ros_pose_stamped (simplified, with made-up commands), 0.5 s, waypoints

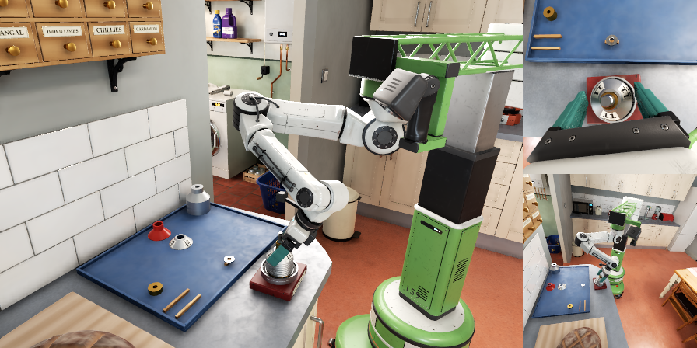R 661 -4 102, 36 -41 -84, -75 -66 0, 83. Base. Camera 1120 692 689, -46 -79 -40, -87 50 1
pose: {position: {x: 0.6608, y: -0.0038, z: 0.1023}, orientation: {x: 0.874, y: -0.393, z: 0.261, w: 0.117}}
gripper: {position: 0.0834}
base: {forward: 0.0000, left: 0.0000, turn_left: 0.000}

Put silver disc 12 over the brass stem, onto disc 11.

pose: {position: {x: 0.6654, y: -0.0113, z: 0.1292}, orientation: {x: 0.874, y: -0.392, z: 0.261, w: 0.116}}
base: {forward: 0.0001, left: 0.0001, turn_left: 0.000}
